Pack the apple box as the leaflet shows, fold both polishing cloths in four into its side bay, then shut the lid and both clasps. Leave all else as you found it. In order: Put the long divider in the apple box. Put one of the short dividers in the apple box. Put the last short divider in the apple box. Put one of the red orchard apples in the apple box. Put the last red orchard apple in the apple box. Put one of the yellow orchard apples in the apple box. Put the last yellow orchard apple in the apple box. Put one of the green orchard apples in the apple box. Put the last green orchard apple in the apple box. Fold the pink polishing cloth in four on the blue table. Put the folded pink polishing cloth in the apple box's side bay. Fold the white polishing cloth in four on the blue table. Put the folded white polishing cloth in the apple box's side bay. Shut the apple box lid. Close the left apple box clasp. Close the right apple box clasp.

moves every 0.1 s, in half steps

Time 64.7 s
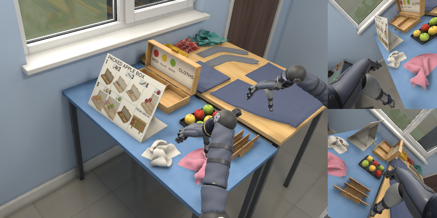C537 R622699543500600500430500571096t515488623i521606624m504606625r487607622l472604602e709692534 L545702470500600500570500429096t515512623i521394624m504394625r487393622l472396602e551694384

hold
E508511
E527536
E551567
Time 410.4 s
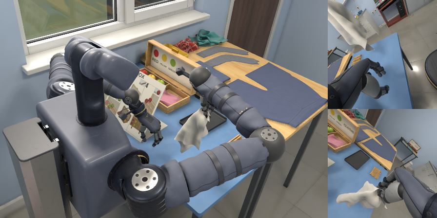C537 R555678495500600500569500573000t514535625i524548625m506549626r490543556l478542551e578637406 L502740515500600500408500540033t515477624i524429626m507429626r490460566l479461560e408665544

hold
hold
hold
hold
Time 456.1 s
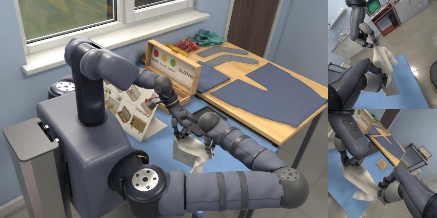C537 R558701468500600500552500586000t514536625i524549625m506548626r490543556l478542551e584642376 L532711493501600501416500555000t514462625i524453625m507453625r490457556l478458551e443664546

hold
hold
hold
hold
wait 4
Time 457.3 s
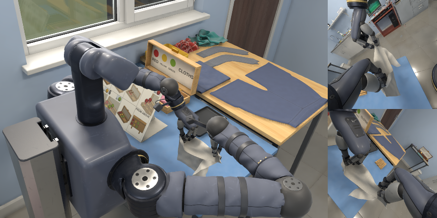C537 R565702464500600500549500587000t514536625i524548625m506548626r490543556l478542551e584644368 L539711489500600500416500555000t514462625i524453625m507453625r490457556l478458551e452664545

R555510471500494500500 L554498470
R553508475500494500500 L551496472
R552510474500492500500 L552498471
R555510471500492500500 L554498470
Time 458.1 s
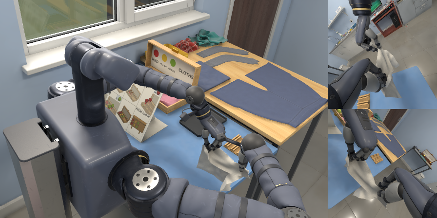C537 R588707453500600499540501591000t514536625i524548625m506549626r490543556l478542551e580647351 L562710477500600501416499555000t514462625i524453625m507453625r490457556l478458551e476664535

R529528484 L529514484
R517536489501496499500 L517520489
R507546496500494500500 L509526495
R501550499500494500500 L503530500
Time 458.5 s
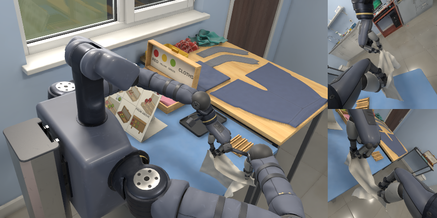C537 R592715450500600500537500593000t514536625i524548625m506549626r490543556l478542551e580650349 L566714474500600501416499555000t514462625i524453625m507453625r490457556l478458551e480666531

R500550500500496500500 L500532500
R500550500500496500500 L500530500
R497546503500496500500 L499528501
R494538505501496499500 L494524505
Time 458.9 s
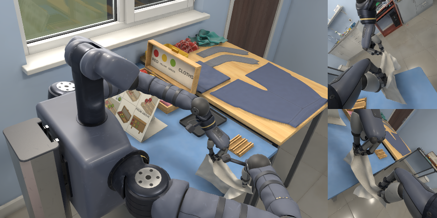C537 R592724450500600499534501594000t514536625i524548625m506549626r490543556l478542551e580654351 L566720475500600501416500555000t514462625i524453625m507453625r490457556l478458551e480670531

R487526512 L487518512
R479518519 L481510520
R475508526e507502526 L476504527
R472502528e509496530 L473502527
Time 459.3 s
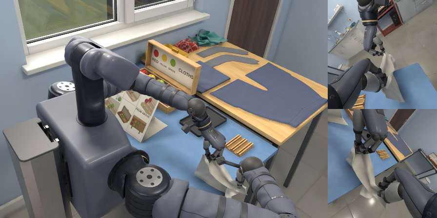C537 R588730454500600500533500594000t514536625i524548625m506549626r490543556l478542551e582656355 L563724478500600501416500555000t514462625i524453625m507453625r490457556l478458551e475671533

R473500530e507502529 L472500528
R473500530e507504529 L472500528499500501500
R475500529e506506530 L475500529
R473500527e506504530 L472502528
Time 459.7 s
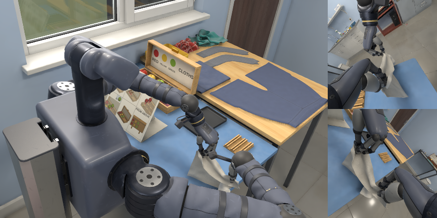C537 R583730460500600500533500594000t514536625i524548625m506549626r490543556l478542551e583657361 L557724485500600500416500555000t514462625i524453625m507453625r490457556l478458551e468671537

R472500528e506502530 L473500530
R472500528e504508531 L472502528
R473500530 L473498530
R472502528 L472500528
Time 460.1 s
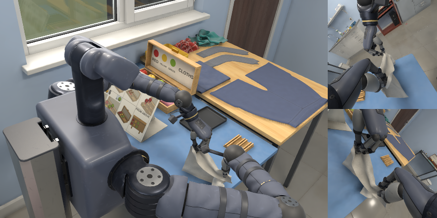C537 R577730467501600500533500594000t514536625i524548625m506549626r490543556l478542551e584658368 L551724491500600500416500555000t514462625i524453625m507453625r490457556l478458551e461671541

R472502528 L475500529
R472500528 L473502530
R473500530 L473502530
R476500527 L475500526e467492511
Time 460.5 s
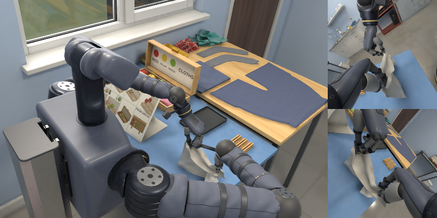C537 R571730473500600500533500594000t514535625i524548625m506549626r490543556l478542551e585660375 L545724497500600500416500555000t514462625i524453625m507453625r490457556l478458551e453671543

R485500516 L485500516e484490506
L494500505
hold
hold
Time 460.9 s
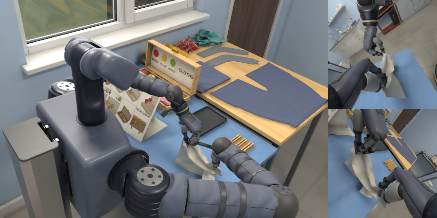C537 R569730475500600500533500594000t514535625i524548625m506549626r490543556l478542551e585660378 L543724499500600500416500555000t514462625i524453625m507453625r490457556l478458551e451669544

hold
hold
hold
hold
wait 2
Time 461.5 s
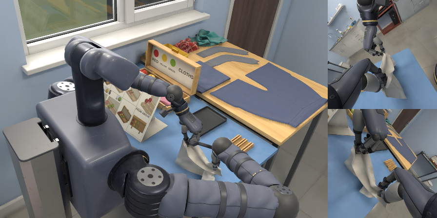C537 R569730475500600500533500594000t514535625i524548625m506549626r490543556l478542551e585660378 L543724499500600500416500555000t514462625i524453625m507453625r490457556l478458551e451669544

hold
hold
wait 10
R494490497493502507500 L494492497494500505500
R490480493485504514500 L490486493487500512500
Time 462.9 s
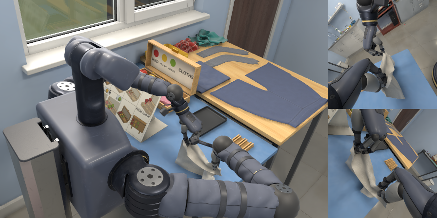C537 R568729475497600497534504594000t514535625i524548625m506549626r490543556l478542551e585659378 L542723499497600497416499555000t514462625i524453625m507453625r490457556l478458551e451669544

R489476491482506516500 L490484493482502516500
R489476491482506516500 L489486491482502516500
R489476491481504515500 L489486491482502516500
R489476491481504515500 L486486491482500516500
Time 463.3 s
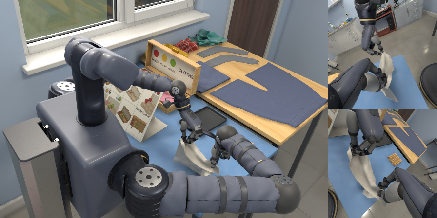C537 R565724472485598484536521591000t514536625i524548625m506549626r490543556l478542551e585654381 L540720496485598484417496556000t514462625i524453624m507453625r490457556l478458551e453669544

R488476492481506515500 L488486492482500516500
R488478492481506515500 L488486492482500516500
R489478491481506515500 L489486491482502516500
R489478491481506515500 L489488491484502515500
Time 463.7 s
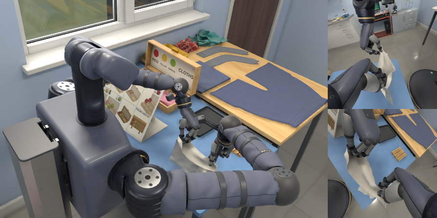C537 R562719470474592471537537585000t514536625i524548625m506549626r490543556l478542551e585651384 L537717494473592472418494557000t514462625i524453624m507453626r490457556l478458551e454670543

R489478491482504513500 L489486491484500515500
R491478490482504513500 L488486490482500516500
R488478490481506515500 L488488490482502516500
R488480490480506513500 L489488491482502516500
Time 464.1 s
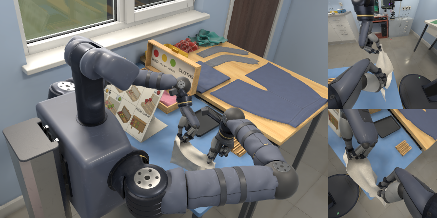C537 R559714467463584461536552578000t514536624i524548625m506549626r490543556l478542551e584649388 L534714492463584461419492559000t514462625i524453624m507452626r490457556l478458551e456671542

R489480491480504513500e496486520 L489486491482500516500
R489478491480504513500 L488488492482500516500
R489478491480504513500 L486488491482500516500e504500499
R488480490480504513500 L488488490482500516500
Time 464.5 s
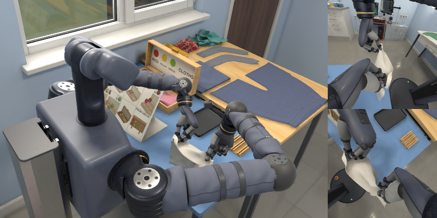C537 R557709465454573450532566568000t514536625i524548625m506549626r490543556l478542551e583647392 L530711489453573450420490560000t514462625i524453624m507452626r490457556l478458551e457672542

R488480490480504513500 L488486490484502515500
R489478491481504512500 L488488490484502515500
R490478493481504512500 L489488491482500516500
R489482491481504512500 L488490492484500515500
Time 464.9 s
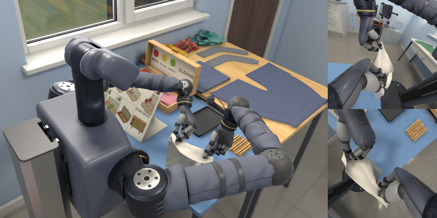C537 R554704462446561442527578556000t514536625i524548625m506549626r490543556l478542551e583646396 L528708487445561442422488561000t514462625i524453624m507452626r490457556l478458551e458674541

R493488495488502508500 L492494494490500509500
hold
hold
hold
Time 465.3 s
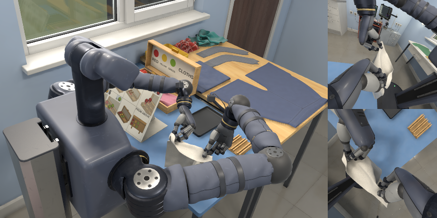C537 R553703462444557440526580554000t514536625i524548625m506549626r490543556l478542551e582646397 L527707486444557440422488562000t514462625i524453624m507452626r490457556l478458551e458675541

hold
hold
hold
hold
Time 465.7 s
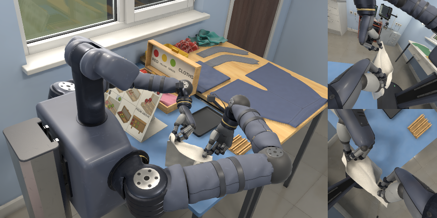C537 R553703462444558440526580554000t514536625i524548625m506549626r490543556l478542551e582646397 L527707486444557441422488562000t514462625i524453624m507452626r490457556l478458551e458675541

hold
hold
hold
hold
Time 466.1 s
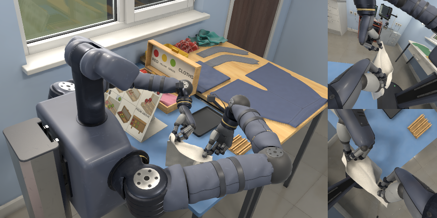C537 R553703462444558440526580554000t514536625i524548625m506549626r490543556l478542551e582646397 L527707486444557441422488562000t514462625i524453624m507452626r490457556l478458551e458675541

hold
hold
hold
hold
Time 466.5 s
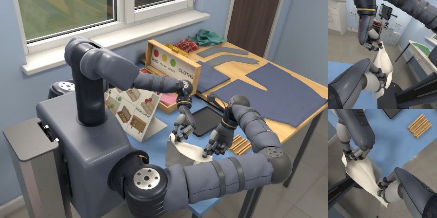C537 R553703462444558440526580554000t514536625i524548625m506549626r490543556l478542551e582646397 L527707486444557441422488562000t514462625i524453624m507452626r490457556l478458551e458675541

hold
hold
R505490506507500490500 L505482506507500490500
R511480512516502482500 L512466513518500481500
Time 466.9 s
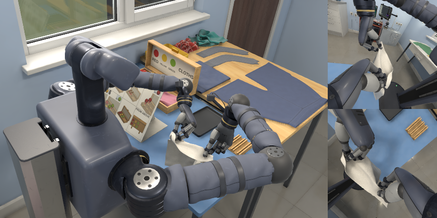C537 R554702463447562443529577556000t514536625i524548625m506549626r490543556l478542551e582645397 L528705488447562443422489562000t514462625i524453624m507452626r490457556l478458551e458674541

R514474515521502478500 L515458516522500480500
R514474515521502478500 L515460513522500480500
R513474518521502478500 L515462513522500480500e497460508
R512476516521502478500 L514462515522500480500
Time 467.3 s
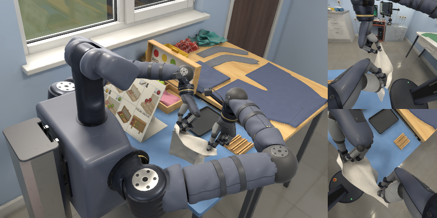C537 R558697467457578454542562567000t514536625i524548625m506549626r490543556l478542551e582640393 L532697491457578455420491560000t514462625i524453625m507452626r490457556l478458551e457666543

R512476516521502478500 L515460516522500480500
R514478515521502478500e498476483 L515460513522500480500
R514478515521502478500e496474484 L515462513522500480500
R512476513521502478500 L514462515522500480500
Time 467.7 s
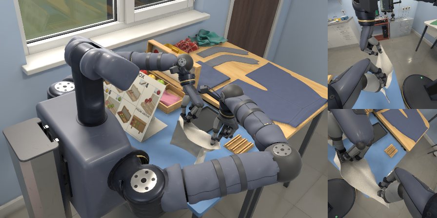C537 R561693471471590468551543574000t514536625i524548625m506549626r490543556l478542551e582635389 L536689495470590469419494559000t514462625i524453625m507452626r490457556l478458551e456659544

R512476516522504480500 L514462515522500480500
R512478516522504480500 L515462513521500478500
R512478513521502478500 L514464512521500478500
R512480513519502480500 L514466512521500481500
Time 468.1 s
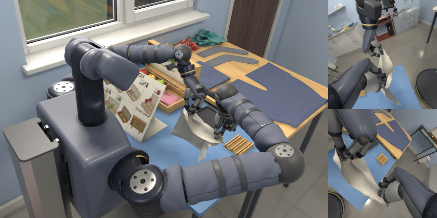C537 R565688474485598484558522578000t514536625i524548625m506548626r490543556l478542551e582632386 L539682498485598484418497558000t514462625i524453625m507452625r490457556l478458551e455653545

R508488509512502489500 L507478507513500488500
L503492503
hold
hold
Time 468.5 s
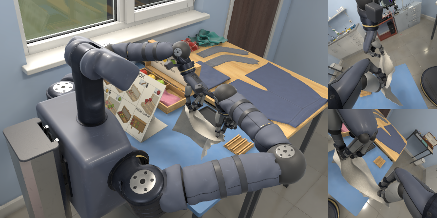C537 R565687475488598487559518579000t514536625i524548625m506548626r490543556l478542551e582631385 L540680499489599488418498558000t514462625i524453625m507452625r490457556l478458551e454652545

hold
hold
Rt504528488i497490495m499490493r500500501l500500501
Rt502506497i500509501m500509499r500499504l501498503
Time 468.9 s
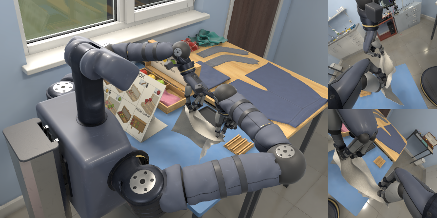C537 R565687475488598487559518579000t514536624i525548625m504549625r490542557l478541551e582631385 L540680499489599488418498558000t514462625i524453625m507452625r490457556l478458551e454652545

Rt501485500i500525501m501525500r500498508l501498505
Rt501478501i499525501r500499505l501498507
Rt500478501i499518499m502520500
Rt500491500i499509499m501509500r500500502l500500503
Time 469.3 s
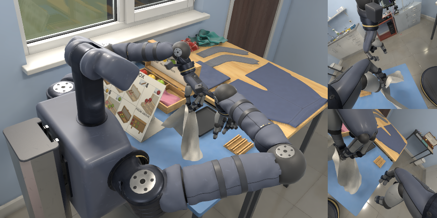C537 R565687475488598487559518579043t515517625i524574625m506576625r490541563l479539559e582631385 L540680499489599488418498558000t514462625i524453625m507452625r490457556l478458551e454652545

Rm500504500
Ri500502500r500500502l500500501
Rr500500502
hold
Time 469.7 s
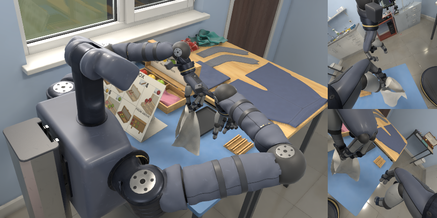C537 R565687475488598487559518579046t515516624i524577625m506577625r490541566l479539560e582631385 L540680499489599488418498558000t514462625i524453625m507452625r490457556l478458551e454652545

hold
hold
R500498497501500499500
R503496494
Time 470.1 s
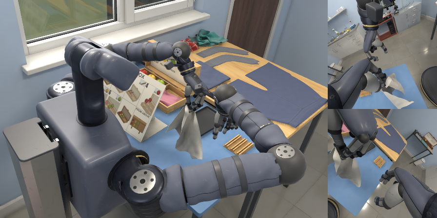C537 R565687475488599487559517579046t515516624i524577625m506577625r490541566l479539560e582631384 L540680499489599488418498558000t514462625i524453625m507452625r490457556l478458551e454652545

R511492485504500496500
R518488475507502493500
R523486468507502493500
R523486466507502493500
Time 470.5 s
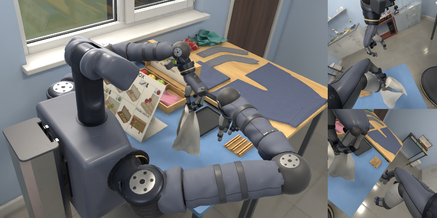C537 R570685470493599492561511579046t515516624i524577625m506577625r490541566l479539560e582631378 L540680499489599488418498558000t514462625i524453625m507452625r490457556l478458551e454652545

R523488466507502493500
R523488468507502490500
R523486468507502490500
R521486470507502493500
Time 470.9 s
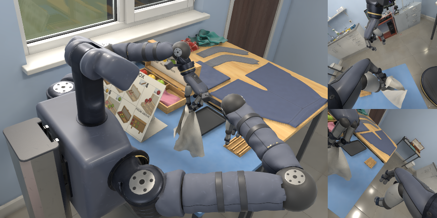C537 R575682463499600498563502578046t515516624i524577625m506577625r490541566l479539560e582633367 L540680499489599487418498558000t514462625i524453625m507452625r490457556l478458551e454652545

R515490481504502496500
R506496492
hold
hold
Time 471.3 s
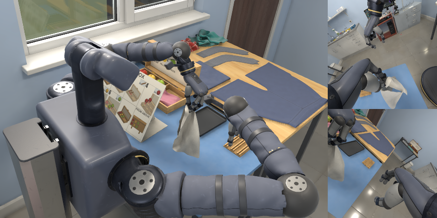C537 R576681461500600500563500578046t515516624i524577625m506577625r490541566l479539560e581633363 L540680499489599488418498558000t514462625i524453625m507452625r490457556l478458551e454652545

hold
hold
hold
hold
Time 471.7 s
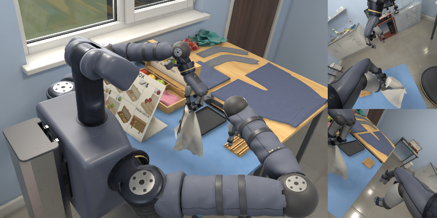C537 R576681461500600499563500578046t515516624i524577625m506577625r490541566l479539560e581633364 L540680499489599488418498558000t514462625i524453625m507452625r490457556l478458551e454652545

hold
hold
hold
hold
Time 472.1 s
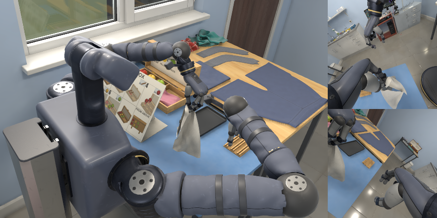C537 R576681461500600499563500578046t515516624i524577625m506577625r490541566l479539560e581633364 L540680499489599488418498558000t514462625i524453625m507452625r490457556l478458551e454652545

hold
hold
hold
hold
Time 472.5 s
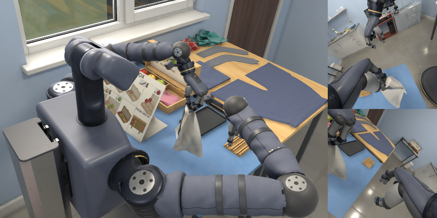C537 R576681461500600499563500578046t515516624i524577625m506577625r490541566l479539560e581633364 L540680499489599488418498558000t514462625i524453625m507452625r490457556l478458551e454652545

hold
hold
hold
hold
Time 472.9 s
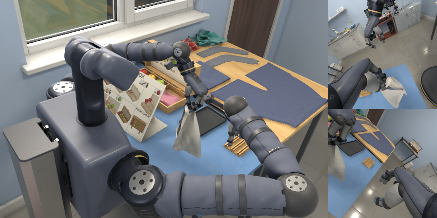C537 R576681461500600499563500578046t515516624i524577625m506577625r490541566l479539560e581633364 L540680499489599488418498558000t514462625i524453625m507452625r490457556l478458551e454652545

hold
hold
hold
hold
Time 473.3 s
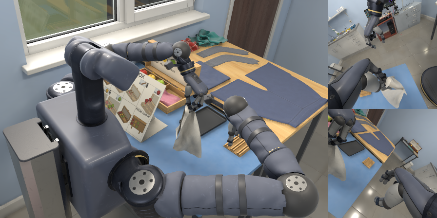C537 R576681461500600499563500578046t515516624i524577625m506577625r490541566l479539560e581633364 L540680499489599488418498558000t514462625i524453625m507452625r490457556l478458551e454652545

hold
hold
hold
hold
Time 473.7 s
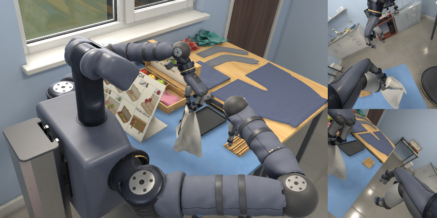C537 R576681461500600499563500578046t515516624i524577625m506577625r490541566l479539560e581633364 L540680499489599488418498558000t514462625i524453625m507452625r490457556l478458551e454652545

hold
hold
hold
hold
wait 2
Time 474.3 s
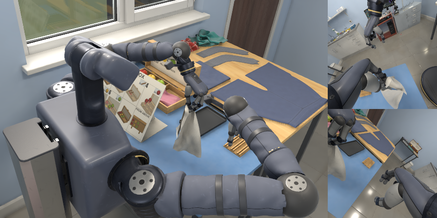C537 R576681461500600499563500578046t515516624i524577625m506577625r490541566l479539560e581633364 L540680499489599488418498558000t514462625i524453625m507452625r490457556l478458551e454652545

hold
hold
hold
hold
hold
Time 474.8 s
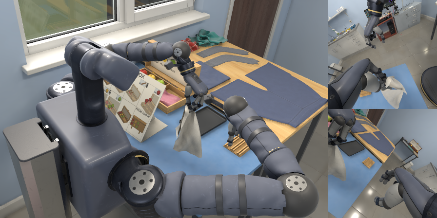C537 R576681461500600499563500578046t515516624i524577625m506577625r490541566l479539560e581633364 L540680499489599488418498558000t514462625i524453625m507452625r490457556l478458551e454652545

R509512483500494500500t500501500 L505516476503500497500e504496499
R518522467500490500500t501510499i499496500m500496499r500500499l500500499 L512532454507500493500
R523526457500490500500t500504500i500497500m500497500r500499500l501500500 L515536443509500492500
R522526456501488499500t500510498i500495499m500495499r500500499l500500499 L517536441509500492500
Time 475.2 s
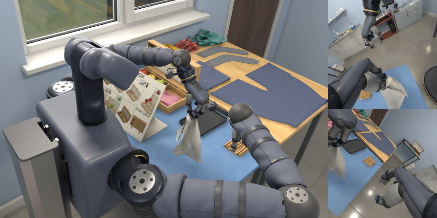C537 R579685456500600499559501581037t515522624i523574625m506575625r490540566l479539559e580637356 L542685492492599492418498558000t514462625i524453625m507452625r490457556l478458551e457652544

R522526458500488500500t501520495i499489498m500490498r500500497l500500498e487518444 L515536445509500492500
R522526461500488500500t500497500i500500501m500500501r500500501l500500501 L514538447509500492500
R522524461500488500500l500500501 L514536447509500492500
R519526461500488500500r500500502 L512538451507500493500
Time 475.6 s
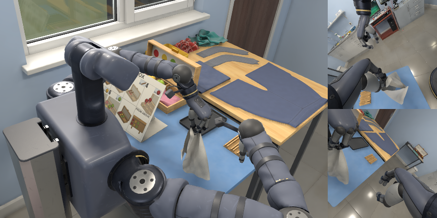C537 R583690448500600500552500586026t516529623i523570625m506571625r490540565l479539559e577641345 L545692482497600498418499558000t514462625i524453625m507453625r490457556l478458551e463654542

R511528476500490500500m500501500 L508538479
R503530494500492500500 L501542510502502496500e490514504
R497530506500492500500 L497542530e480516508
R495530507500490500500 L496542531
